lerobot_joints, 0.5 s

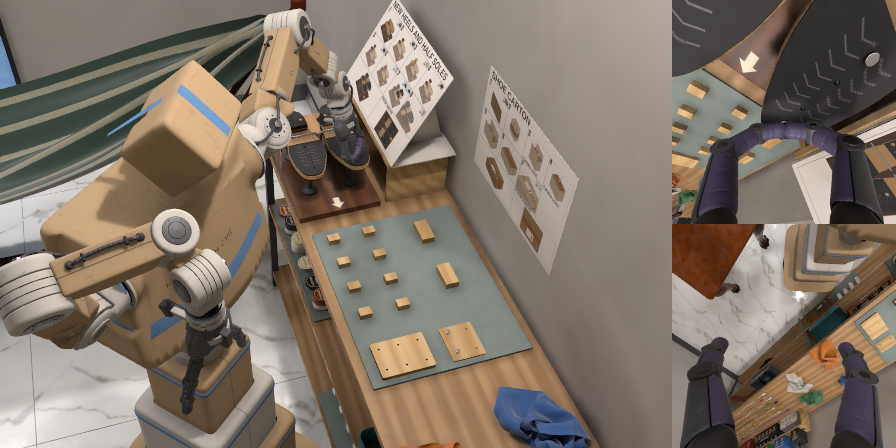R joints 160 29 -118 115 -78 58 76, 279 -239 500, 0 0 -100, 0 100 0, 126, tips 0 -74 146, 0 74 147. L joints 49 121 -122 89 -2 26 -13, 29 695 151, 31 3 -95, -6 100 1, 0, tips 0 8 129, 0 -5 130. Torso joints 593. Base. Camera 818 -795 1619, -35 61 -72, 86 51 1
{"right_j1.pos": 160.3, "right_j2.pos": 29.5, "right_j3.pos": -117.5, "right_j4.pos": 114.7, "right_j5.pos": -77.7, "right_j6.pos": 58.0, "right_j7.pos": 76.4, "right_grip.pos": 100, "right_thumb_x.pos": 0.0, "right_thumb_y.pos": -74.4, "right_thumb_z.pos": 146.1, "right_index_x.pos": 0.0, "right_index_y.pos": 73.7, "right_index_z.pos": 146.7, "left_j1.pos": 49.0, "left_j2.pos": 120.6, "left_j3.pos": -121.8, "left_j4.pos": 88.6, "left_j5.pos": -1.9, "left_j6.pos": 26.0, "left_j7.pos": -13.2, "left_grip.pos": 0, "left_thumb_x.pos": 0.0, "left_thumb_y.pos": 7.7, "left_thumb_z.pos": 128.7, "left_index_x.pos": 0.0, "left_index_y.pos": -5.1, "left_index_z.pos": 129.5, "t1.pos": 592.9, "forward.pos": 0.0, "left.pos": 0.0, "turn_left.pos": 0.0}

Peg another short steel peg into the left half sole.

{"right_j1.pos": 160.3, "right_j2.pos": 29.5, "right_j3.pos": -117.5, "right_j4.pos": 114.7, "right_j5.pos": -77.7, "right_j6.pos": 58.1, "right_j7.pos": 76.3, "right_grip.pos": 100, "right_thumb_x.pos": 0.0, "right_thumb_y.pos": -74.4, "right_thumb_z.pos": 146.1, "right_index_x.pos": 0.0, "right_index_y.pos": 73.6, "right_index_z.pos": 146.8, "left_j1.pos": 47.4, "left_j2.pos": 123.6, "left_j3.pos": -117.9, "left_j4.pos": 91.6, "left_j5.pos": -4.9, "left_j6.pos": 26.0, "left_j7.pos": -14.0, "left_grip.pos": 0, "left_thumb_x.pos": 0.0, "left_thumb_y.pos": 8.8, "left_thumb_z.pos": 128.5, "left_index_x.pos": 0.0, "left_index_y.pos": -4.7, "left_index_z.pos": 127.8, "t1.pos": 592.7, "forward.pos": 0.0, "left.pos": -0.1, "turn_left.pos": 0.0}
